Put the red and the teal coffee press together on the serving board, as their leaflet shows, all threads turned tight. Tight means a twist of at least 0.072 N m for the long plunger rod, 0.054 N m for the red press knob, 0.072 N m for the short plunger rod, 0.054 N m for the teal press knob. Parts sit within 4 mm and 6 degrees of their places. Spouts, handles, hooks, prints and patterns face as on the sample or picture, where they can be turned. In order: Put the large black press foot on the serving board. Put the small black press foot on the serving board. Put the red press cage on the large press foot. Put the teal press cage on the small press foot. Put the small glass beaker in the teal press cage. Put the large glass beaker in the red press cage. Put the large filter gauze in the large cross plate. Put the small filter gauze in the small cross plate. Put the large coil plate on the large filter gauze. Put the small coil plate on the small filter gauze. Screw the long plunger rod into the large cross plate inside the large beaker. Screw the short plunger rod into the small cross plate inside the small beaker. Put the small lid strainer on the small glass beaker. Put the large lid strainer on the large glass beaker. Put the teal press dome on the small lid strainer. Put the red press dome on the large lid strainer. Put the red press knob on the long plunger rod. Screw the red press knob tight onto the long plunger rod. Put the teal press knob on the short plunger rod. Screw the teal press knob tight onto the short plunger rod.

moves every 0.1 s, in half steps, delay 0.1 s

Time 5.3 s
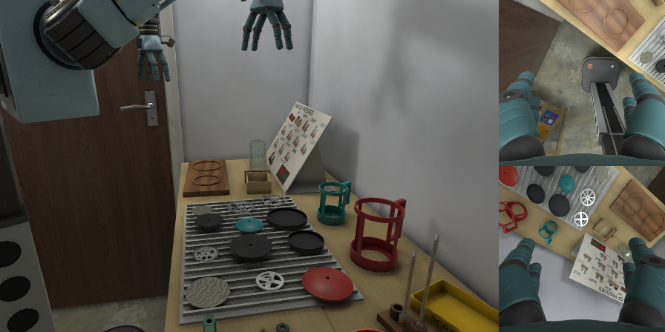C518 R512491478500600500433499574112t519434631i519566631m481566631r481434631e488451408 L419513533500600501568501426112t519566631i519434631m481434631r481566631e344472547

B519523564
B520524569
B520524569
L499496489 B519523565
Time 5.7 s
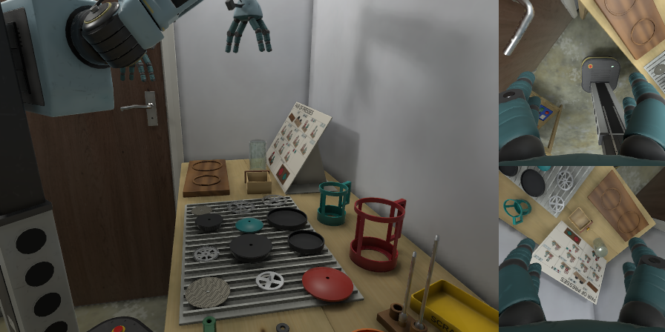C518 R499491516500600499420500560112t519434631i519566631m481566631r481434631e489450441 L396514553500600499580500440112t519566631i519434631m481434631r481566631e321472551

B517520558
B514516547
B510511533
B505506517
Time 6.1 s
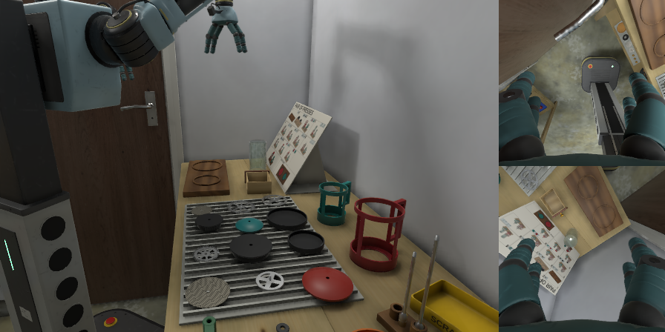C518 R480491547500600499411500545112t519434631i519566631m481566631r481434631e484450471 L373514565500600500589500455112t519566631i519434631m481434631r481566631e299472550

hold
hold
hold
hold
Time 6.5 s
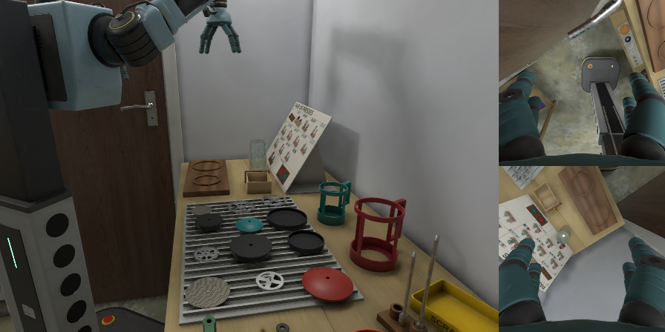C518 R476491551500600500409500542112t519434631i519566631m481566631r481434631e483450476 L369514565500600500591500458112t519566631i519434631m481434631r481566631e295472549

hold
hold
hold
hold
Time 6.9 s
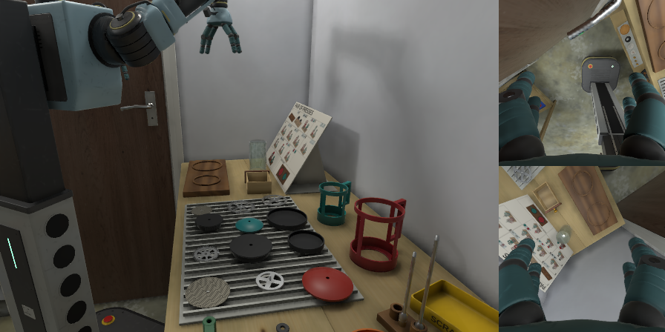C518 R476491552500600500409500542112t519434631i519566631m481566631r481434631e482450476 L369514566500600500591500458112t519566631i519434631m481434631r481566631e295472549

hold
hold
hold
R500502496
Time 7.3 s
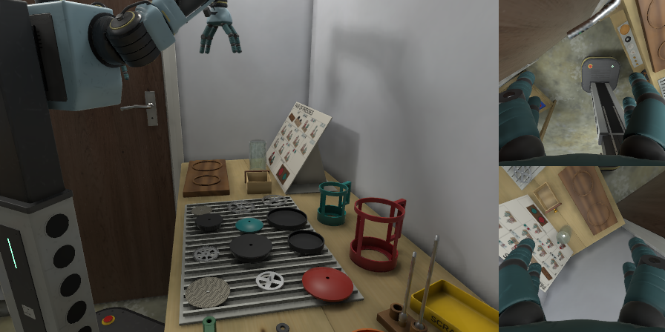C518 R477491551500600500409500542112t519434631i519566631m481566631r481434631e482450476 L369514566500600500591500458112t519566631i519434631m481434631r481566631e295472549

R510520476
R520542453500502500500
R533564430
R540578417500504500500
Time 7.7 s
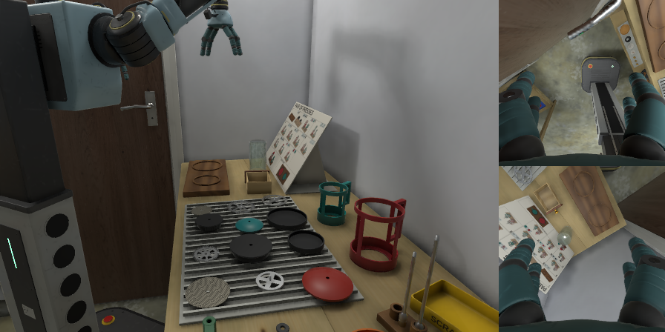C518 R478494548500600500409500542112t519434631i519566631m481566631r481434631e485451473 L369514566500600500591500458112t519566631i519434631m481434631r481566631e295472549

R542584409
R542586409500504500500
R542588409498504501500
R539588408498504501500e543566416
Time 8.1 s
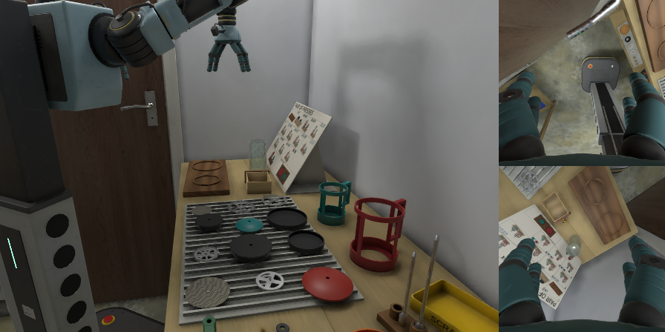C518 R485508534500600500410500544112t519434631i519566631m481566631r481434631e496458458 L369514566500600500591500458112t519566631i519434631m481434631r481566631e295472549

R541588408498504501500e537576417
R541588408500504500500e530584411
R542588409500506500500e519582413
R542588409e508578414
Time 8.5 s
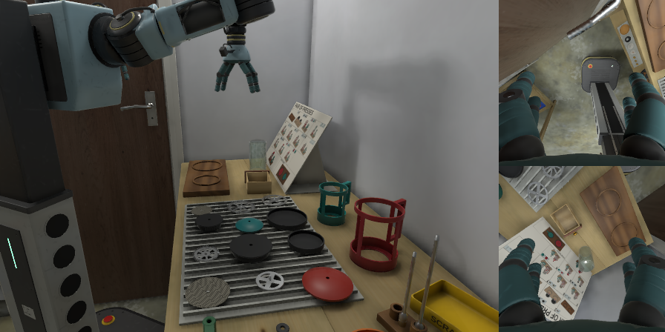C518 R493524518500600500411500547112t519434631i519566631m481566631r481434631e503470442 L369514566500600500591500458112t519566631i519434631m481434631r481566631e295472549

R542588409497506499500e500578416
R539588408497506499500
R539588408
R540586410500506500500
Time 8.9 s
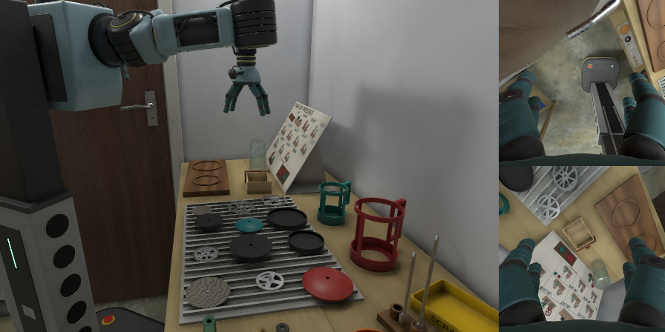C518 R500540503500600500413500549112t519434631i519566631m481566631r481434631e503485426 L369514566500600500591500458112t519566631i519434631m481434631r481566631e295472549

R542586409
R542588409499506498500
R541588408
R542588409499506498500
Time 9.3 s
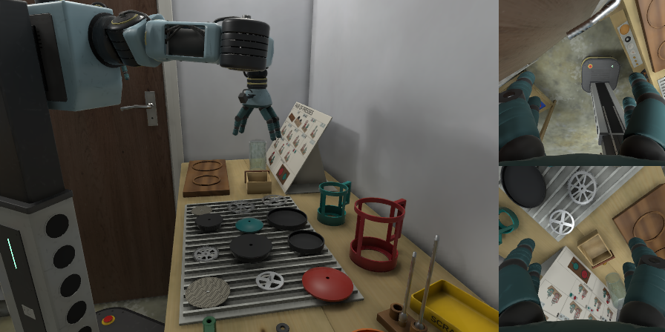C518 R508555487499600501415499552112t519434631i519566631m481566631r481434631e497495411 L369514566500600500591500458112t519566631i519434631m481434631r481566631e295472549

R540588410e464508446
R540588410499504498500e470496457
R542586409499504498500
R542586409499504498500e482486475
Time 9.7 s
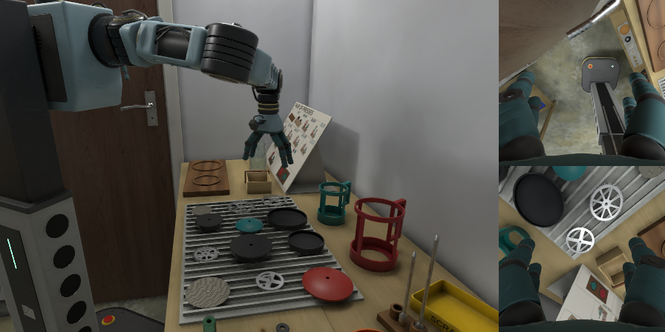C518 R515571472499600500416499554112t519434631i519566631m481566631r481434631e491498401 L369514566500600500591500458112t519566631i519434631m481434631r481566631e295472549

R540584413499504498500
R537580417499504498500e501478497
R532568428e507476505
R525554441e509480509
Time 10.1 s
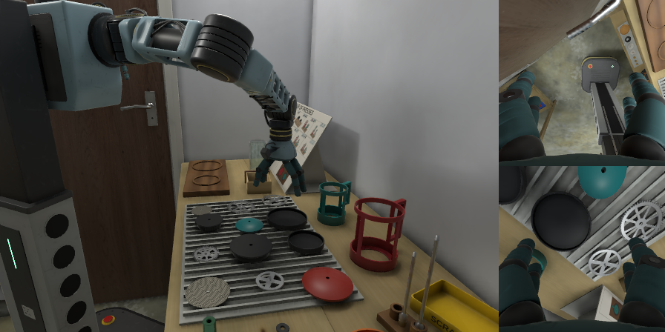C518 R523586457499600500417499556112t519434631i519566631m481566631r481434631e489496398 L369514566500600500591500458112t519566631i519434631m481434631r481566631e295472549

R517532464
hold
hold
hold
